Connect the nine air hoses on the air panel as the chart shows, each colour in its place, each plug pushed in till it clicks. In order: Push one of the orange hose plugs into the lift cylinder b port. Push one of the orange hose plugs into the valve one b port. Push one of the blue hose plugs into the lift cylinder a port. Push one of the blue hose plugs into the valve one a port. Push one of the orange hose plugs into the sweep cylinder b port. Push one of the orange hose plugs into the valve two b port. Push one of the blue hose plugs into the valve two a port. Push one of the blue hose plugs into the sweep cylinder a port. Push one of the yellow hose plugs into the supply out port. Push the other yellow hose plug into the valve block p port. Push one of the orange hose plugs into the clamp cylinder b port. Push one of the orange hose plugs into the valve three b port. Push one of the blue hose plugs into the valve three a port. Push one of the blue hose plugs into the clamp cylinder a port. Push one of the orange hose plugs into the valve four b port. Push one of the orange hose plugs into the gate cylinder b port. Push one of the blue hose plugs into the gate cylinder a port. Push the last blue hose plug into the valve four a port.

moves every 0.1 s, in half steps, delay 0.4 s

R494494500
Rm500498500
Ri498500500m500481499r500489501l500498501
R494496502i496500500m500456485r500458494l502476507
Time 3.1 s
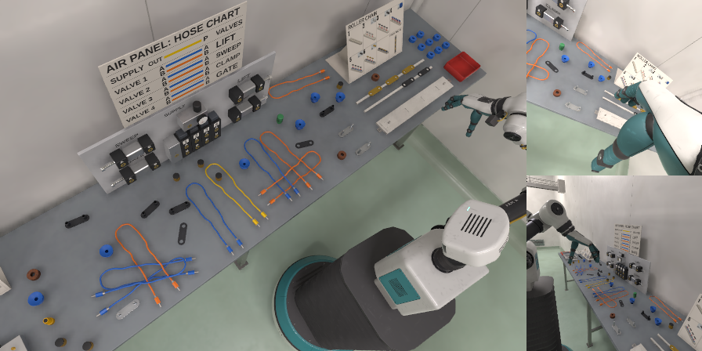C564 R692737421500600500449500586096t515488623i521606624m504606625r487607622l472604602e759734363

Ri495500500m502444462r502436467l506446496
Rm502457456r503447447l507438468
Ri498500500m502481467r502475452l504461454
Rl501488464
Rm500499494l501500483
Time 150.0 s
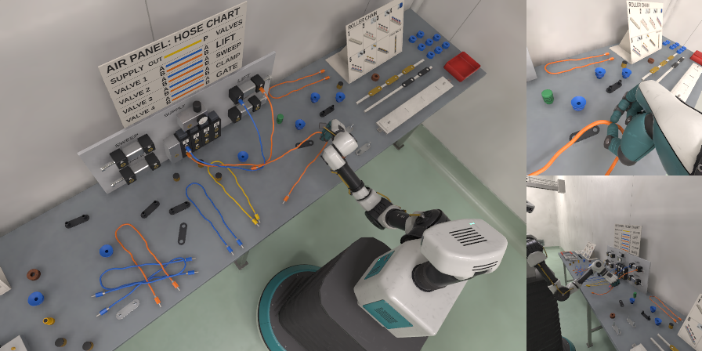C564 R602810449467591525545492589000t518534607i519550609m507545562r490543556l478542551e651812363

R546540505492512498500
R533566510489510495500
R524574510489508493500
R519578508490508491500
R514578509490506491500
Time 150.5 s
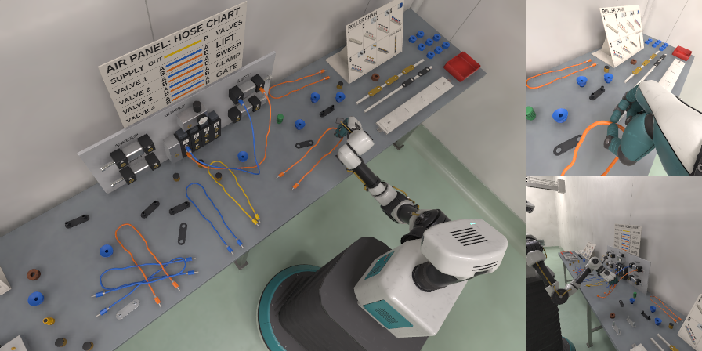C564 R614807449468590528555493584000t518534607i519550609m507545562r490543556l478542551e666808367

R512578509490506491500
R510578509492506492500
R507580506492506492500
R505578505489506493500
R501576504491508494500
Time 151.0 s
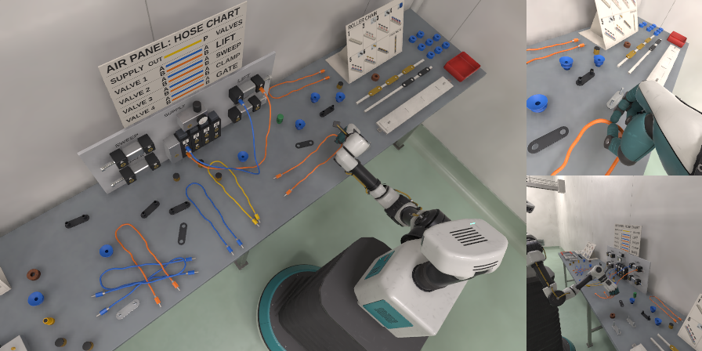C564 R619826452475594522559497581000t518534607i519550609m507545562r490543556l478542551e667810364

R501572504495508495500
R498568500499506498500t501508496i502490493
R498560500498506500500t501507496i502491494
R499552498500506500500
R498542500500506500500
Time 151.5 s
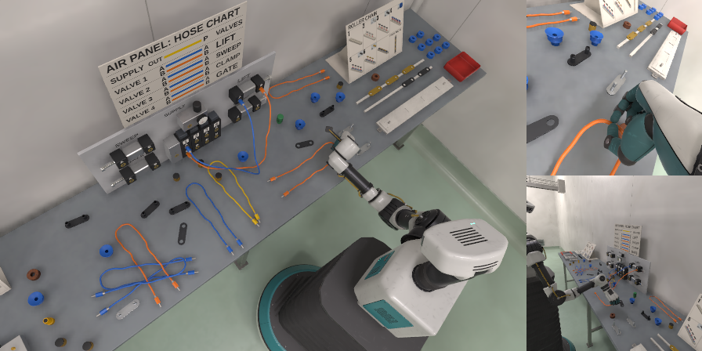C564 R621848453481597516564500577000t518534607i519550609m507545562r490543556l478542551e661812361

R499536498
R496526499502504500500
R499514498
hold
R500498498
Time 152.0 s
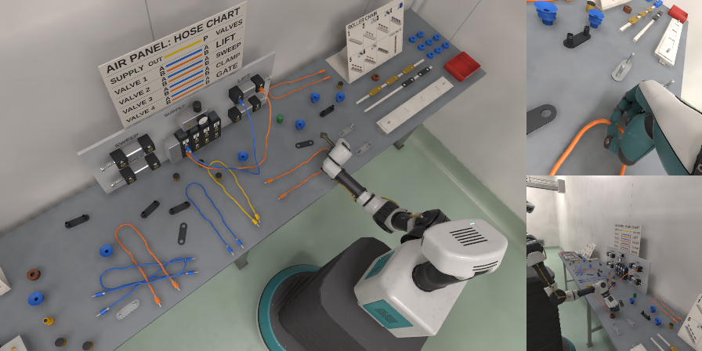C564 R620859454482597516567501574000t518534607i519550609m507545562r490543556l478542551e656814359

hold
hold
Rt500505497i501494495m500500501l500500501
Rt500499500i500504498m500500502r500498503l501498502
Rt500494500i499514499m499499507r500497507l500499504
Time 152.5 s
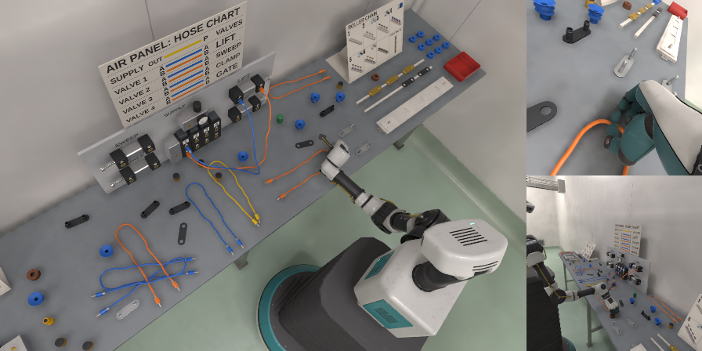C564 R620861454482597517568500574000t518534607i519550609m507545562r490543556l478542551e655814358

Rt500491501i498518499m499499510r500498509l500498505
Rt500492502i498515501r500499507l500499504
Rt500496500i499507500m500500506l500500502
Rt500499499l501500502
hold
Rl500500502
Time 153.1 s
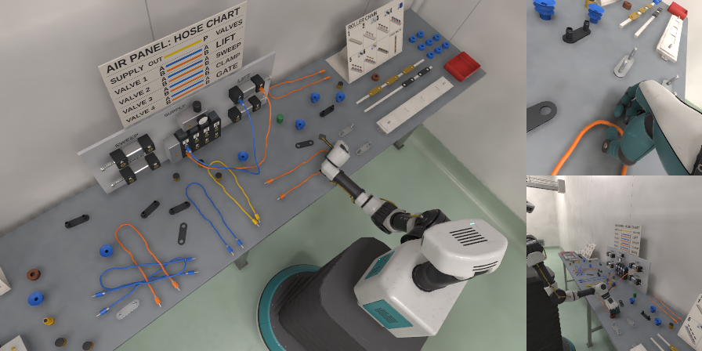C564 R620861454482597517568500574015t517526608i517568608m506543573r490540565l478539557e656814358

Rl500500502
R499490498
R499478498
R499464498
R500450498
R500440498
R500432500
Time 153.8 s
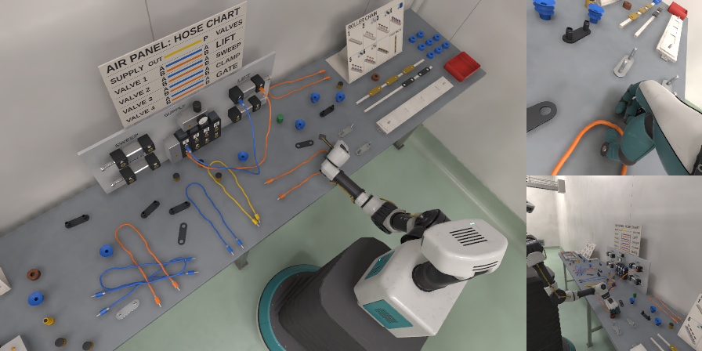C564 R620860454482597517568500574015t517526606i517569607m506543574r490540566l479539560e656814359

R498444500
R499468498
hold
hold
hold
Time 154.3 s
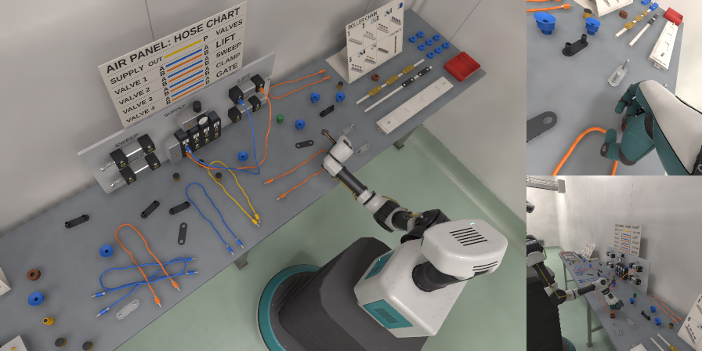C564 R620847454482597517568500574015t517526606i517569607m506543575r490540566l479539560e658813361

R512488509496488501500t500505500i500495500
R528480521491476502500
R544470531487462503500t500503500i500498500
R552468533485456505500t500502499i500498499m500500499l500500499
R556460532483450504500t500501500i500499500m500500499l500499500
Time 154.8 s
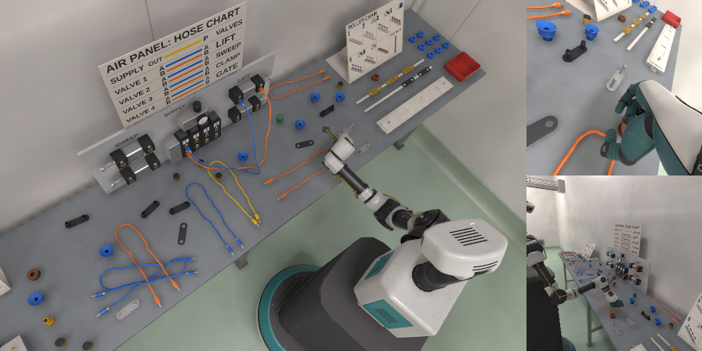C564 R620846454482597515566501575014t517526606i517568607m506543575r490540566l479539560e659812362

R559456530483448504500t500501499i501495499r500500499l500500499
R553454527483452504500t500500501i500499501m500500501r500500501l501500500
R544460521487462503500t501503499i501496499m500500499r500500499
R526474510491478502500t500499501i499502501m500500501r500500501
Rt500499500
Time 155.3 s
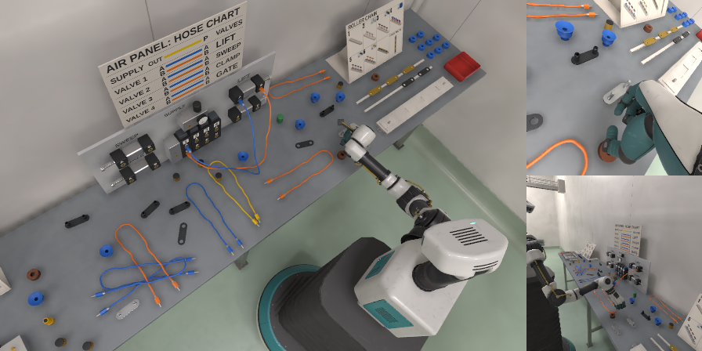C564 R633839461477597495535513593007t517531606i518564607m506543574r490540566l478539559e683797374

hold
hold
hold
B501502500
B503507500
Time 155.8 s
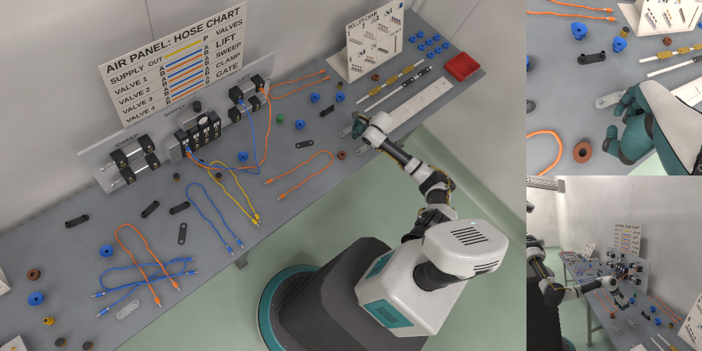C564 R639834464477596485518520596008t518530606i518564608m506543574r490540566l479539559e693785380

B506515500
B510524500
B514533499
B518540499
R494496499 B521547499
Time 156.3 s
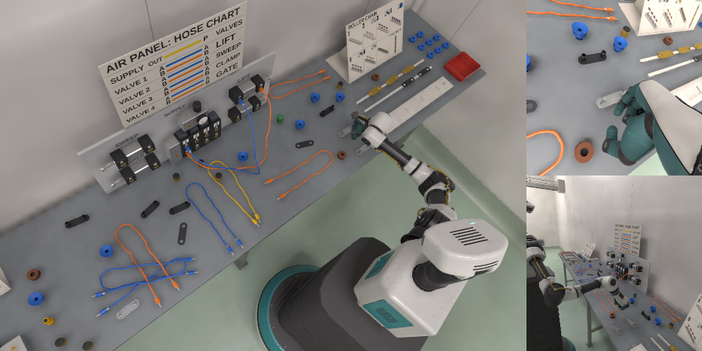C564 R637834463477596485518520596008t518530606i518564608m506543574r490540566l479539559e690785378

B523553500
B525559499
B526562499
B528565499
B528566500
